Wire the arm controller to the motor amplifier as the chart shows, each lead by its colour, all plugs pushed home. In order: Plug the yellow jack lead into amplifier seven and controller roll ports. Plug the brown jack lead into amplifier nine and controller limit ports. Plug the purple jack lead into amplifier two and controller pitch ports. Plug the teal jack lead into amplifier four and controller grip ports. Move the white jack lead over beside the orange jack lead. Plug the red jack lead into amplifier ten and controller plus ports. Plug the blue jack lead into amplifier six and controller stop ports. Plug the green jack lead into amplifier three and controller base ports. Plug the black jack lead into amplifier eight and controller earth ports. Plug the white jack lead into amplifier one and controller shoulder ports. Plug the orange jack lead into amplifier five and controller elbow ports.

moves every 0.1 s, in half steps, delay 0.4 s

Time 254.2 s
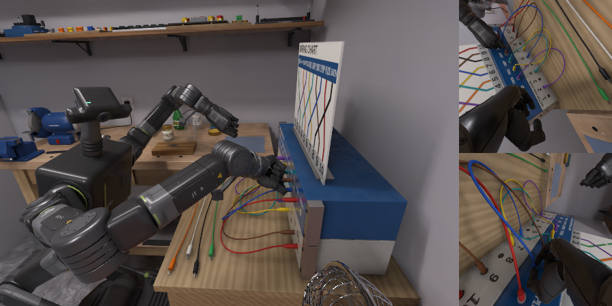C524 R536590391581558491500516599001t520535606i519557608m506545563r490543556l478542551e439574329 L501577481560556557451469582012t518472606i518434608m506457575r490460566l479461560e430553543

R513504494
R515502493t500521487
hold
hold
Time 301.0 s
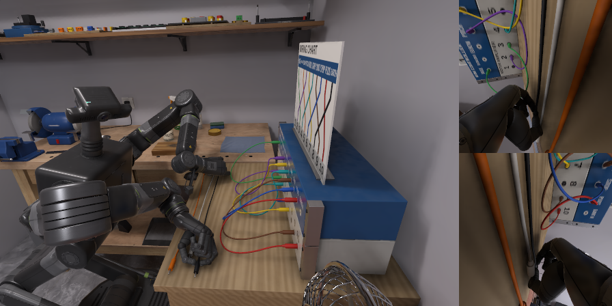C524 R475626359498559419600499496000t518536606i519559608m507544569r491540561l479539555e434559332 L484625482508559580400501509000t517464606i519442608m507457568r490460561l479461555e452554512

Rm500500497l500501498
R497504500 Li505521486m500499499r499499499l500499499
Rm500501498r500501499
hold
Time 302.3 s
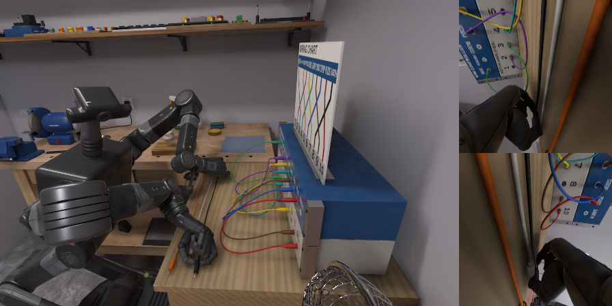C524 R474626359498559419600499496001t517536606i518558608m507545562r490542556l478541551e434559332 L483625482508559580400500510001t517464606i518443609m507455562r490458556l478458551e452554512

R509416508498472513500 L508420491503530513500e453466538
R514418507499468514500t500507496i501492496m500500501e444474472 L510420484503534513500t501491495i501510494m500500501l500500501
R513426502499464514500 L509426471503538513500t501489494i501511493
R511434498496462514500t501509495i501491495 L507434454505538512500t501488493i502512492
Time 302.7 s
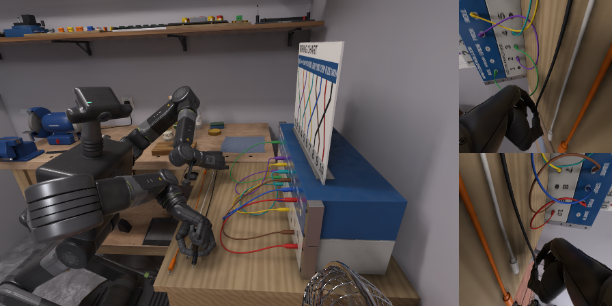C524 R474617360500559419600501501001t518536606i518558608m507545562r490543555l478542551e429555330 L483616481510559580401498514001t517465607i518443609m507455562r490457556l478458550e448550515

R510446494495462512500t501511494i502490494e463524455 L507446435506538510500t502486492i503514491
R511454488495462510500t501512493i502488493r500500501e468534454 L506456421508538509500t502484491i503515490
R511462485495462510500t501514492i503487492e471540454 L505462414508540509500t503483490i504516489
R509462486495460510500t501515491i503485490e472540458 L503462412505540509500
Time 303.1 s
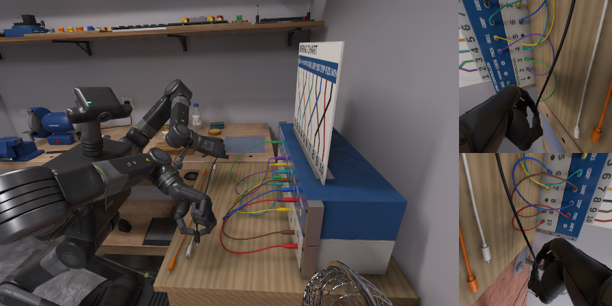C524 R477601362512558419597511522002t518535606i518558608m507546562r490543555l478542550e419550325 L485601477523558578407489535001t517465607i518443609m507455562r490457555l478458550e439544522

R511464488495460510500e474538464 L505464414505540509500
R515466490495462507500t501516491 L510470417505538506500
R522472492494466505500t502516491 L517482416505540506500
R527482492495470504500 L524496418504540505500
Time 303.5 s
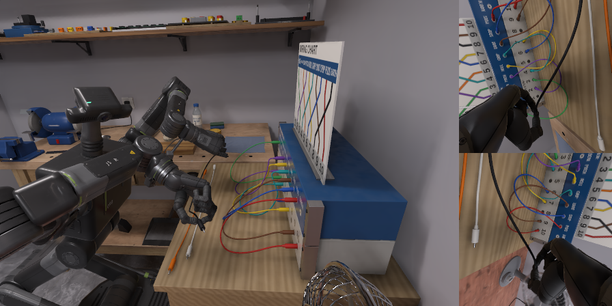C524 R480592360528557423587519546002t518535606i518558608m507546563r490543556l478542550e411555316 L488592462539556573421481558001t517465607i519443609m507455563r490456555l478458551e439541517

R533488495497472503500 L530504416503540503500e525516465
R534490494498472501500 L533508416501540502500e527520464
R536490495498472501500 L536508416500542500500e529524467
R536490495497474500500 L534510417500542500500e531528468
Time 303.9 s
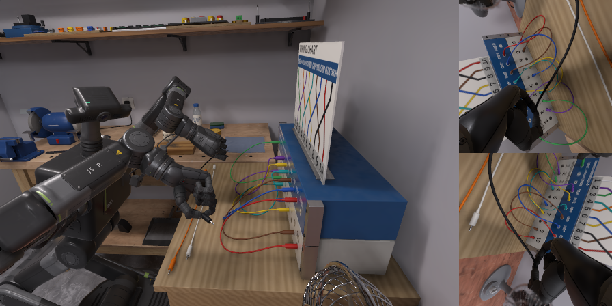C524 R484585357544556430571525566001t517536606i520558608m507546563r490543556l478542550e407561310 L491586444554556562440474576001t518465607i518443609m507455563r490456555l478458551e442540509

R536490495497474500500 L535510419500542500500
R534492494497474503500t502514492i502486491 L535512419501540502500
R537490494497474503500t502512494i501488493r499500499 L537510418503540500500
R536492495498474501500t502514493i502487492 L537512418500540500500
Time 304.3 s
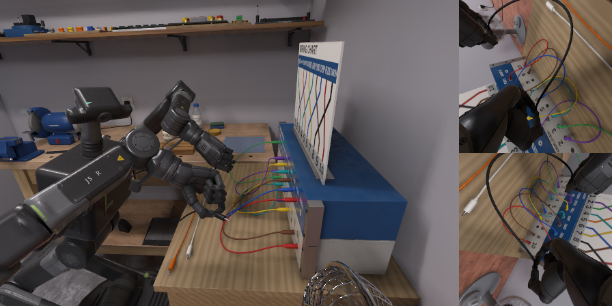C524 R492584356556556439557528578001t517536606i520558608m507546563r490543556l478542550e406565308 L498587426568556546464471589001t518465607i518443609m507455563r490456555l478458551e447544502

R534494497499476498500t501513493i502488493 L539524429497534500500
R531494497499478498500t501511494i502489494 L542542442496528501500e528548465
R530498498497482500500t501510495i502490495 L547566459494518500500
R527500498498488501500t500507496i501492496 L550582475492508499500
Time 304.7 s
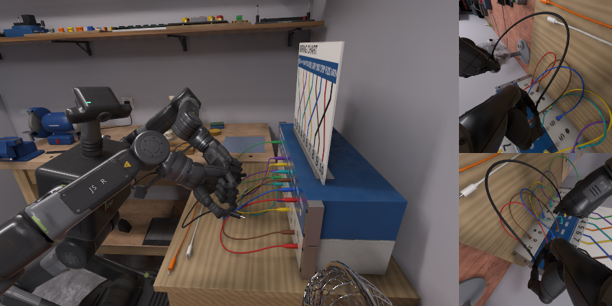C524 R500582355565556449542530586002t518535606i518557608m507546563r490543556l478542550e407567308 L506590408578557526490469595001t518465607i518443609m507455563r490456555l478458551e453550494

R523502499500492500500 L551586485489502499500
R518502500500494500500 L547578491487500501500
R510500502 L542560493487500501500
R504498502500498500500 L537542497487500501500t502485491i503515490e512538495
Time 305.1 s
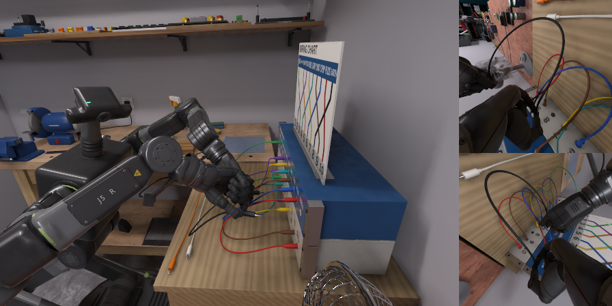C524 R507582355572555459528531591001t518535606i518557608m507546563r489543555l478542550e410568308 L515598395581557510509471595001t518465607i518443609m507455563r490456555l478458551e459560487

L528524499489500499500t501489494i502511493
L520514501492500499500t501492496i502509495
hold
hold
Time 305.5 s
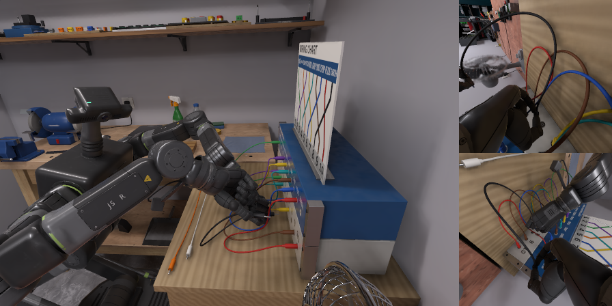C524 R511583354574556462524531592002t518535606i518557608m507546563r489543555l478542550e412569309 L525613392581558505509479597001t518465607i518443609m507455563r490456555l478458551e464572485

hold
hold
hold
L498498504
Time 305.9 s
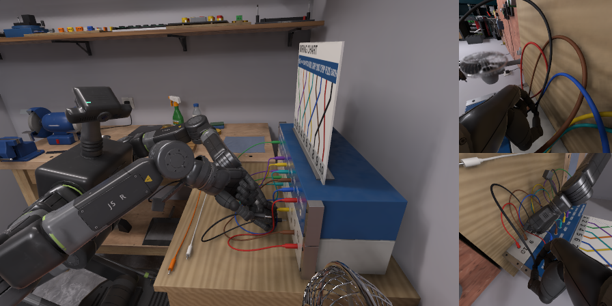C524 R512582354574556462524531592002t518535606i518557608m507546563r489543555l478542550e412569309 L530617391581558502509484598001t518465607i519443609m507455563r490456555l478458551e465575485

R497496505
hold
hold
hold
L504498502500502497500
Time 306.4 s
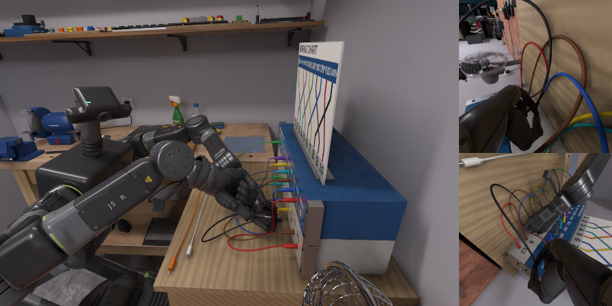C524 R512583354574556462524531592002t518535606i518557608m507546563r489543555l478542550e412569309 L530617391581558502509484598001t518465607i519443609m507455563r490456555l478458551e465575486

L511496501499502496500
L514496501i501508495
L514496501t501493496
L510498502i501508496
L507498502
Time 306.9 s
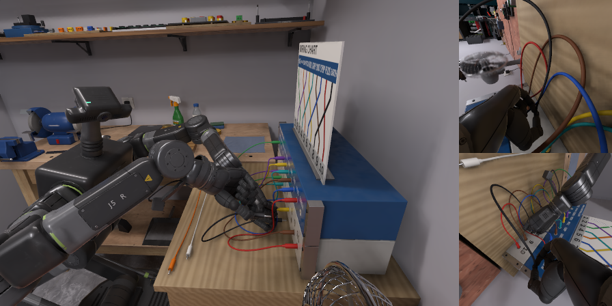C524 R511582355574556462524531592002t518535606i518557608m507546563r489543555l478542550e412569309 L530617391581558501510484598001t518465607i519443609m507455563r490456555l478458551e465576486

hold
hold
hold
L503498503
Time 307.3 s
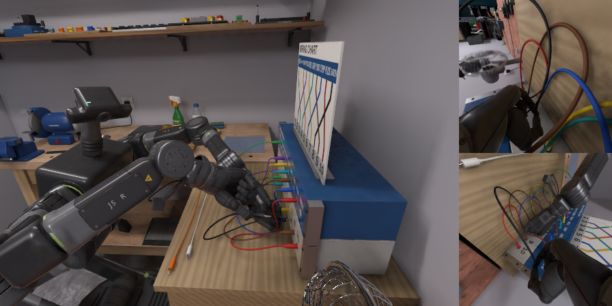C524 R512582354574556462524531592002t518535606i518557608m507546563r489543555l478542550e412569309 L533617391582557501510484598001t518465607i518443609m507455563r490456555l478458551e465577485

L505498503
hold
Lt501491496i502508495
Lt501490495i502510494
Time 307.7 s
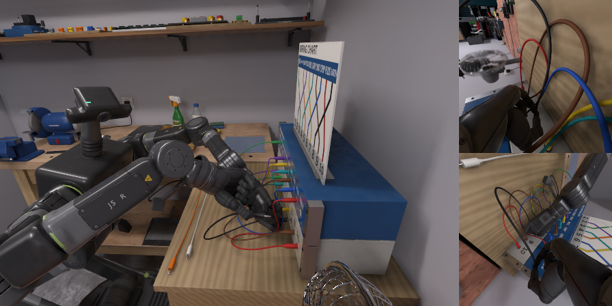C524 R511582354574556462524531592002t518535606i518557608m507546563r489543555l478542550e412569309 L534617391582557501510485598001t518465607i518444609m507455563r490456555l478458551e465577485

Lt501489494
Lt501487494i502512493
Lt501486493i503513492
L504498505t502480488i503518487r500500501
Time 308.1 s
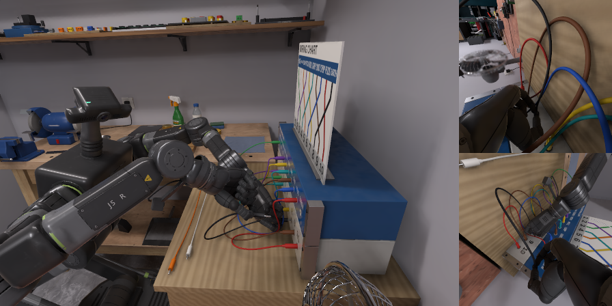C524 R511582354574556462524531592002t518535606i518557608m507546563r489543555l478542550e412569309 L534617391582557500510485598001t518465606i518444609m507455563r490456555l478458551e465577484

L511500504t503479486i503520485
L514500504t503478486
hold
L507498505
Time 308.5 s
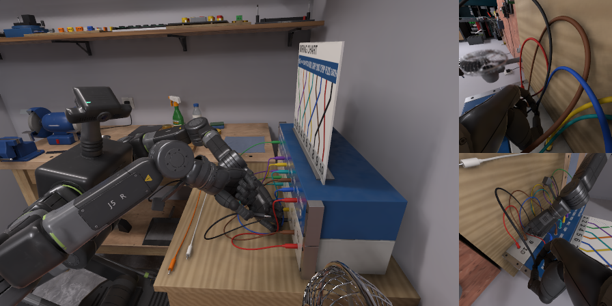C524 R511582355574556462524531592002t518535606i518557608m507546563r489543555l478542550e412569309 L534617391582557501510485598001t518465607i520444609m507455563r490456555l478458551e465577484

hold
hold
L510500505
L514500507
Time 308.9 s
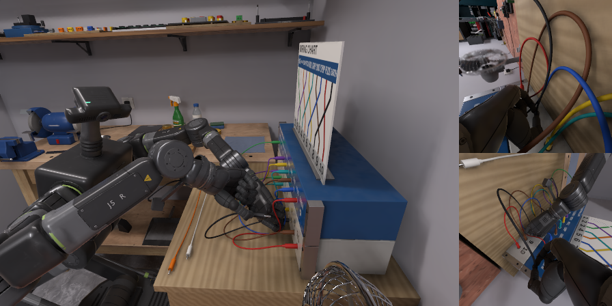C524 R511582354574556462524531592002t518535606i518557608m507546563r489543555l478542550e412569309 L535617391582557500510485598001t518465607i518444608m507455563r490457556l478458551e465578484

hold
hold
L511500506502498499500
hold
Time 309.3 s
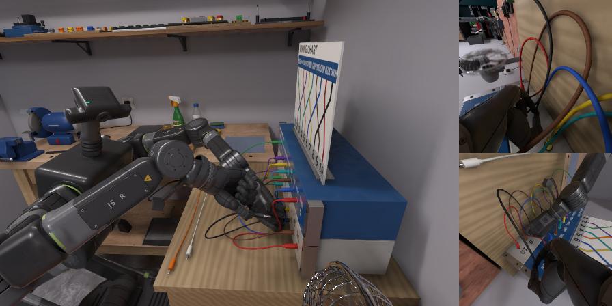C524 R511582354574556462524531592002t518535606i518557608m507546563r489543555l478542550e412569309 L536617391582557500510485598001t518465607i518443608m507455563r490457556l478458551e465578484

hold
L514498507
L517498507
hold
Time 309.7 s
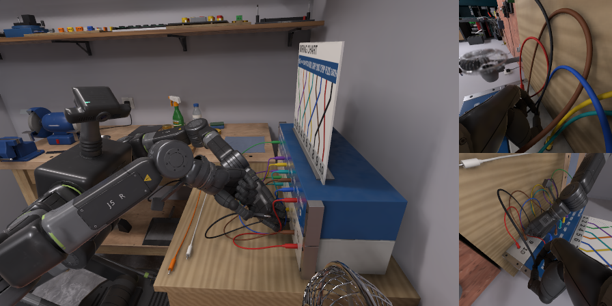C524 R511582354574556462524531592002t518535606i518557608m507546563r489543555l478542550e412569309 L536617391582557500510485598001t518465607i518444608m507455563r490457556l478458551e465578483

hold
hold
L515498508
L518498508
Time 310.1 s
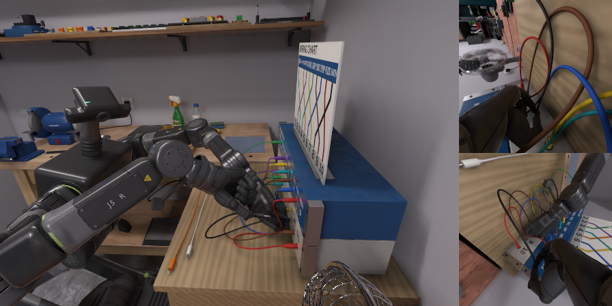C524 R511582354574556462524531592002t518535606i518557608m507546563r489543555l478542550e413569309 L536617391582557501510484598001t519465606i518444608m507455563r490457556l478458551e465578483

hold
hold
hold
L512498508
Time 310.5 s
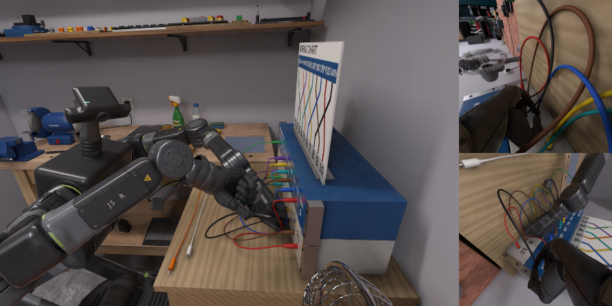C524 R511582355574556462524531592002t518535606i518557608m507546563r489543555l478542550e413569309 L537617391582557501510484598001t519465606i519444608m507455563r490457556l478458551e465578483

L514498507
hold
hold
L509498508
L504498507
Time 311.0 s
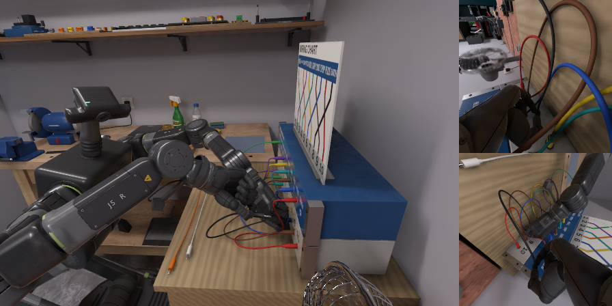C524 R511582354574556462524531592002t518535606i518557608m507546563r489543555l478542550e413569309 L537617391582557501510484598001t519465606i519444608m507455563r490457556l478458551e465579482

L498496504
L493494501
L493494501
L493494501t502480487i505519487r499500499
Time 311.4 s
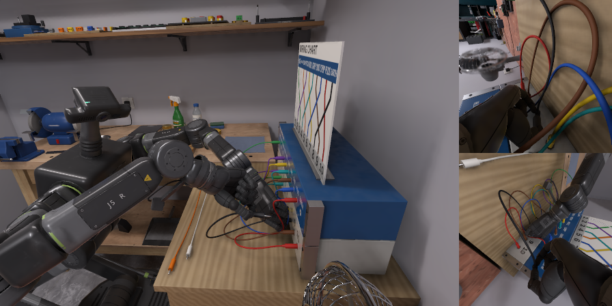C524 R511582354574556462524531592002t518535606i518557608m507546563r489543555l478542550e413569309 L538617391582557501510484598001t519465606i519444608m507455563r490457556l478458551e465579482

Lt501484490i503516490m500500499l501500499
Lt501488493i503513493
Lt501485491i503515490
Lt502483490i504517489
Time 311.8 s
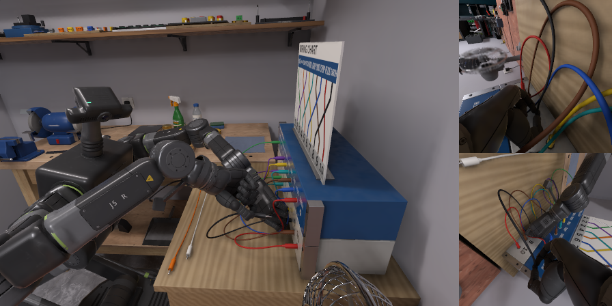C524 R512583355574556462524531592002t518535606i518557608m507546563r489543555l478542550e413569309 L537616391582557501509484598000t518464607i518444609m507455563r490457556l478458551e465578483

Lt501485491i503514490m500500501r500500501l500500501
L494496502t500493496i501505495m500501505r500500503l501501503
L493494501t500503500i500494498m500503508r500501506l501503507
Lt500508499i499490498m500501507r500502505l501502505
L493496501t500510500i499489499m500500505r500501504l500501504
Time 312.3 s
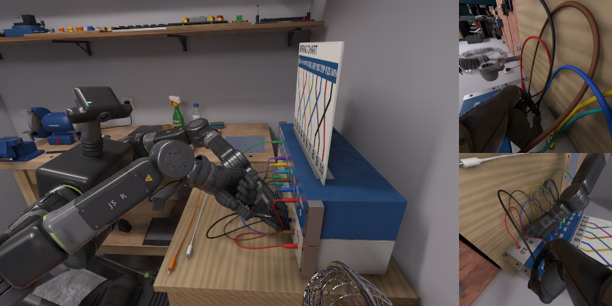C524 R512582355574556462524531592002t518535606i518557608m507546563r489543555l478542550e412569309 L537616391582557501509484598000t518464607i518444609m507455562r490457555l478458550e465578483

L495498504t500506500i499494500m500499505l500501503
L495496504i499497501r500500502l500500504
L491492502i499498501r500500502l501500504
L481482503l501500504e495482504
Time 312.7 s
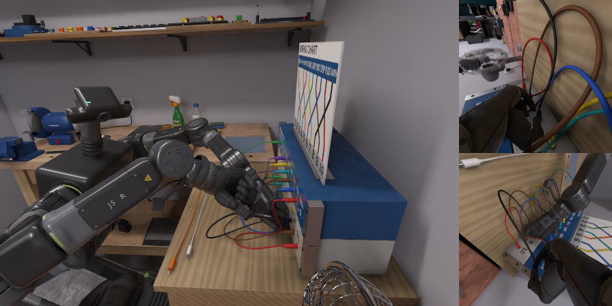C524 R511582355574556462524531592002t518535606i518557608m507546563r489543555l478542550e412569309 L536616391582557501509484598007t518469606i518437607m507457570r490458561l479460556e465577483

R498498504500498500500 L466466506503498500500r500501501
R502498509500496500500 L451448514506496500500i500501500r500501501l500500501
R506500516500494500500e508494506 L439432521511490501500
R508500522500492500500 L433422529517486501500r500501501
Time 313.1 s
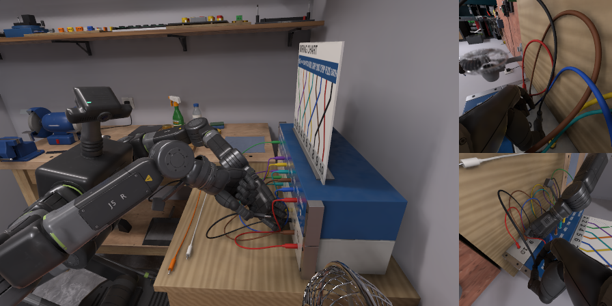C524 R512583355574556462524531592002t518535606i518557608m507546563r489543555l478542550e412569309 L535615391582557501510484598013t518473607i517433608m507456574r490458564l479461560e465577483

R510500526500490500500 L428416533523484502500i500501500l500500499
R511504525500490500500 L432420541523482502500l500500498
R511504525500490500500 L438426551520480501500e463432503
R508502522500492500500 L453442570514480501500e465444530
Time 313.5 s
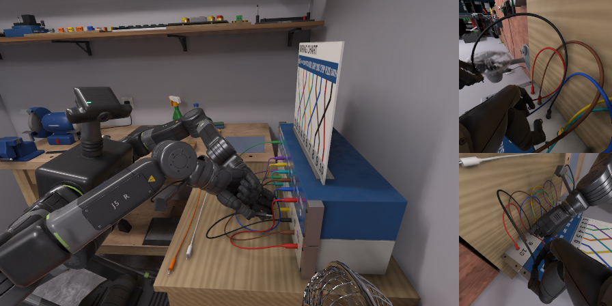C524 R513583356575556465521531593002t518535606i518557608m507546563r489543555l478542550e413569309 L526604394582556508505479598013t518473607i517433608m507456574r490459565l479461562e463568486

R506500516500494500500 L468460591507480502500e472460556
R503498513500494500500 L480474608501480502500
R503498513 L483482615498480501500
R504500510500496500500 L485482617497480500500
